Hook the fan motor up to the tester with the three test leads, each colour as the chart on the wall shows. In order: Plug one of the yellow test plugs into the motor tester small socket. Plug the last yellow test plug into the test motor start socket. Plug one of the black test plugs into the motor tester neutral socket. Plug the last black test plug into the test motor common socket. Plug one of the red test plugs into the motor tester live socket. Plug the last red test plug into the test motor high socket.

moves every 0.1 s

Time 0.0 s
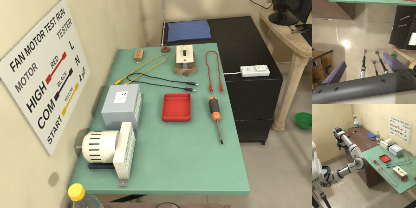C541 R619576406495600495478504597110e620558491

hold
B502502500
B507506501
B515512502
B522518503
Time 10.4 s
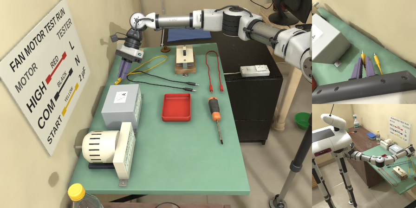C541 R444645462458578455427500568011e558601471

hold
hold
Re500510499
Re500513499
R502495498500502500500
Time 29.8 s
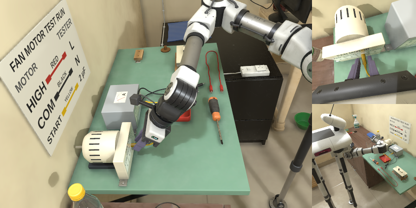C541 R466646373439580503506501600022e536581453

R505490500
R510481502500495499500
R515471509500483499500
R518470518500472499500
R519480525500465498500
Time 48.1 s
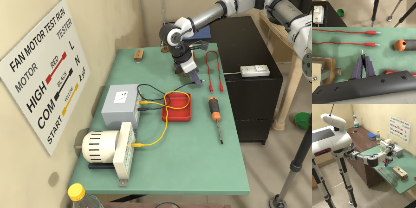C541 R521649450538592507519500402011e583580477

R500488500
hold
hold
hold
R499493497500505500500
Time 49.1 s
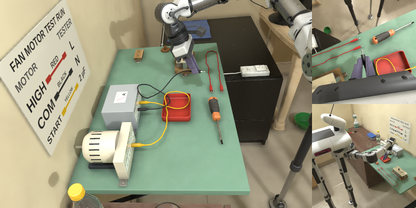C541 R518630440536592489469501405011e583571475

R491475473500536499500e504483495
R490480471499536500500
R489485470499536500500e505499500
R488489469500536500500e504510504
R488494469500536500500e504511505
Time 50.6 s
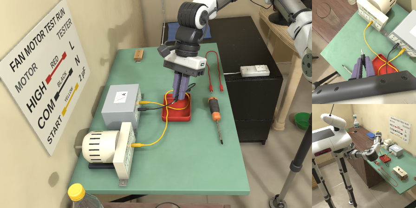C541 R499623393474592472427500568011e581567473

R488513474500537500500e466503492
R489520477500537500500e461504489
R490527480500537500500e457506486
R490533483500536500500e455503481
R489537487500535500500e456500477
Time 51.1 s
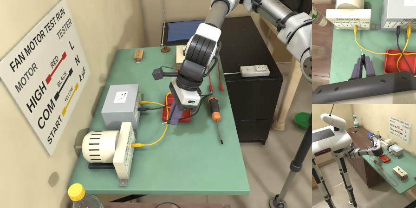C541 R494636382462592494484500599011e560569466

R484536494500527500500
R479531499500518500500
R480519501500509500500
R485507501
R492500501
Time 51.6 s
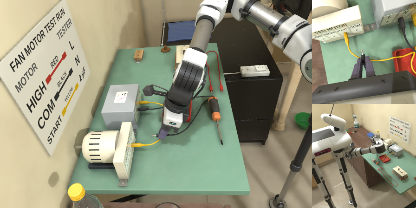C541 R484647381462592503507500600011e546572459

hold
R500500500
hold
hold
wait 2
R495500500
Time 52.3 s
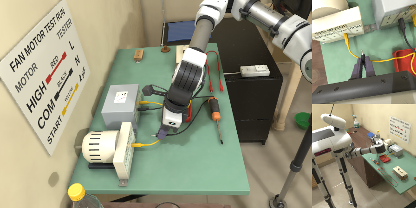C541 R484647381462592502507500600011e546572459

R490500500500500499500
R485500501
R483500501
R482500501500500499500
R482500501
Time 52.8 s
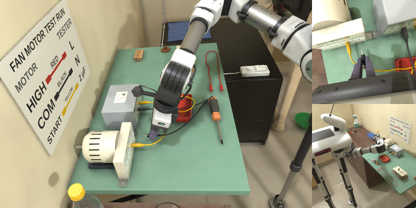C541 R477647382463593503507500600011e543574457

R484500501
R488500501
R491500500
R493500500
R493500500
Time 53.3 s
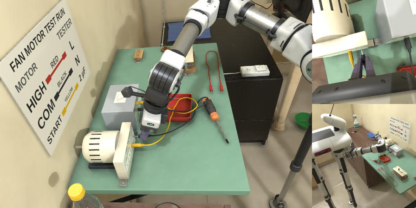C541 R470647382463593503507500600011e540575455

R493500501
R493500501
R491500501
R490500501
R492500501
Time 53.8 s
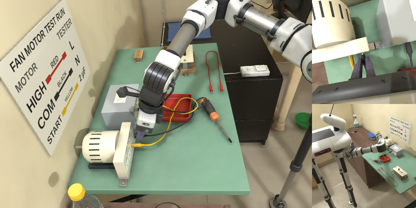C541 R467647382464593503507500600011e539575454

R490501501
R489501501
hold
hold
hold
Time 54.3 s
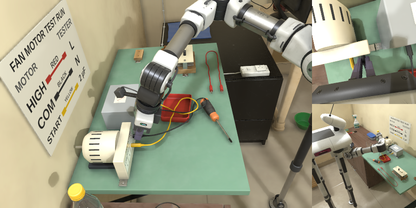C541 R466647382464593503507500600011e538576453

hold
R497500500
R501500500
hold
R501500500
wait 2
R501500500500500499511
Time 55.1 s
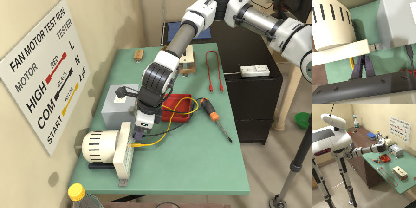C541 R466647382463593503507500600011e539576454

hold
hold
hold
hold
hold
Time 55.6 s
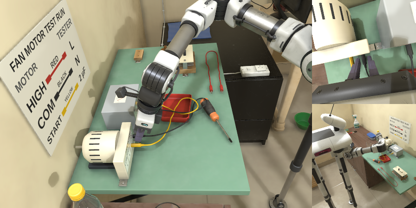C541 R466647382464593503507500600022e539576454

R502496500
R506489500
R512479505500497500500
R521470514500491501500
R528472525500485501500
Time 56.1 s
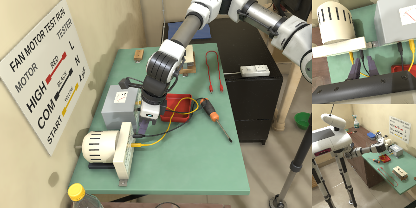C541 R472639385463593501501500600022e545571458

R533484535500480501500
R536495541499477501500
R538499542499475500500
R538500542499474500500
R538501541499472501500
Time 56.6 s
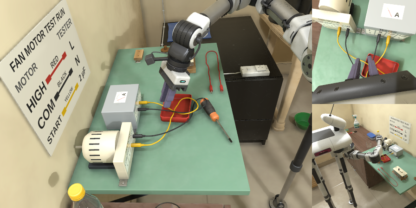C541 R491634405465592485460500592022e578578476

R538501542499471501500
R539500542499471501500
R539500542499471501500
R540501542499471500500
R540501542499471500500
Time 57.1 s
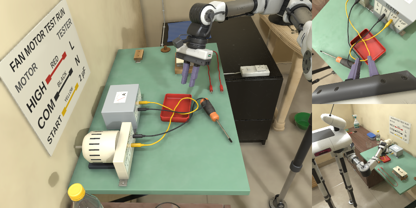C541 R511634428476591468419499559022e609594480

R540501543499472500500
R539503543499475500500
R539508543499477500500
R532517533499480499500
R519528515500485499500
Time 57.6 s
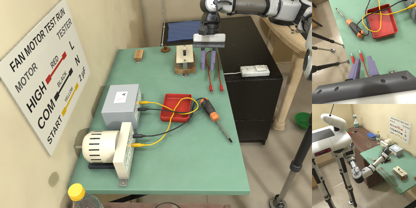C541 R531637450491591458402499518022e625604477

R507530501500491499500
R501522495
R500512496
R500505498501500500500
hold
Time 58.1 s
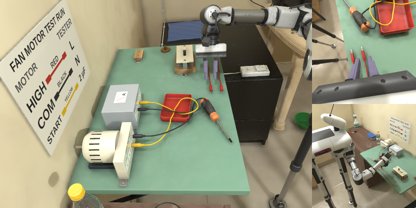C541 R533647449495591458401500510022e625609476

hold
R500505499
R500510496
R501513494499499499500
R501514494
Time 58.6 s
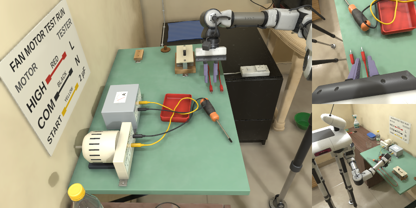C541 R533651447496591458400500510022e625611476

R500514495
R499512495
R499507497
R500504498
R500502499
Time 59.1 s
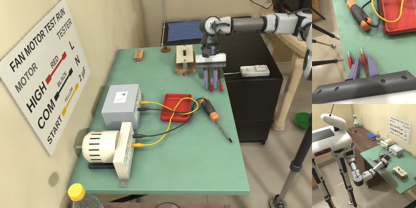C541 R533656446496591458400500509022e625614476

hold
R500502499499500500478
hold
hold
hold
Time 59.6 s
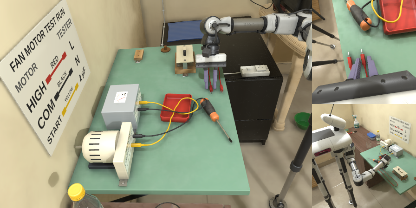C541 R533656445496590457400500510013e625614475

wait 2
R501501499
R501498499
R501493499
R500485500
R500480501
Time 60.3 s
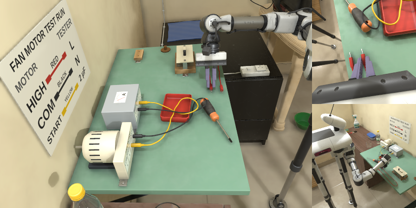C541 R533653445496590457400500509010e625613476

R500480501
R500483500
R500490500
R500497500
hold
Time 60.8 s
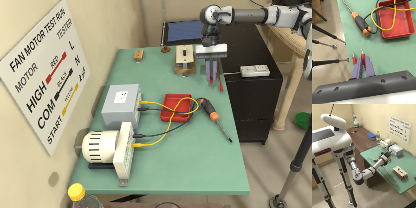C541 R533646445496590457400500509010e624609476

hold
R496492498500503500500
R490482496500507500500
R480468492501515500500
R468459488501523500500
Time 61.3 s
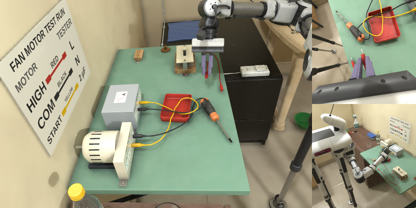C541 R527636443489591459403500526010e622604478

R457462483500529500500
R449473480499533500500
R446486477500534500500
R448495473500535500500
R457499464500536501500
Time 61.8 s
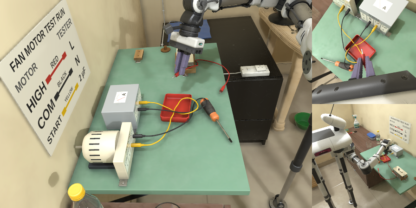C541 R500626430469591472436501577010e604587480

R468501456501536501500
R481505450501534501500
R491512448500532500500e458459484
R495528456500530500500e451485488
R493542468500528500500e446505490
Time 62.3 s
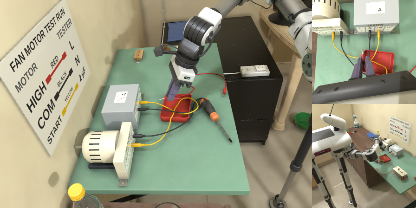C541 R493634405458591496490500599010e582568474

R486544482500521500500e452512492
R480535494500512500500
R481521500500506500500
R485509501
R491501501
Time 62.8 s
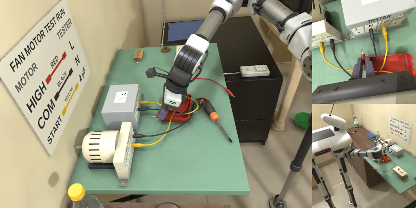C541 R484647403458591503506500600010e564574470

hold
hold
hold
hold
hold
